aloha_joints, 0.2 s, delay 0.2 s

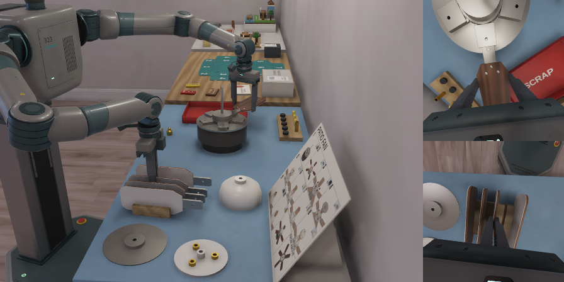R joints 74 39 -89 108 -105 85 -120, 563 -181 75, 0 0 -100, -16 99 0, 5. L joints 84 54 -95 76 -93 79 -80, 672 472 107, 1 2 -100, -97 23 0, 84. Torso joints 712. Base. Camera 1146 -1210 771, -32 85 -43, 94 34 -1
[1.458, 0.936, -1.657, 1.333, -1.617, 1.381, -1.393, 0.66, 1.295, 0.684, -1.555, 1.883, -1.829, 1.483, -2.090, 0.04, 0.712, 0.000, 0.000, 0.000]

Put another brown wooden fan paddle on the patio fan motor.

[1.453, 0.932, -1.651, 1.389, -1.614, 1.379, -1.344, 0.58, 1.296, 0.684, -1.554, 1.883, -1.828, 1.484, -2.090, 0.00, 0.712, 0.000, 0.000, 0.000]
